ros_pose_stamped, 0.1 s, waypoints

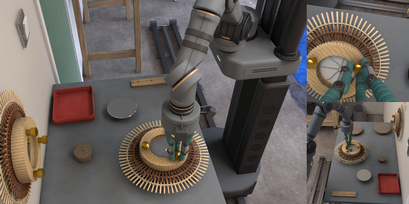R 378 436 99, 0 0 -100, -76 65 0, 20. Camera 544 1011 886, -12 -71 -69, -99 16 0
pose: {position: {x: 0.3780, y: 0.4359, z: 0.0995}, orientation: {x: -0.419, y: 0.908, z: 0.000, w: 0.000}}
gripper: {position: 0.0197}

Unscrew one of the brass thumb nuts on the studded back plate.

pose: {position: {x: 0.3780, y: 0.4362, z: 0.0987}, orientation: {x: -0.796, y: 0.606, z: 0.000, w: 0.000}}
gripper: {position: 0.0122}
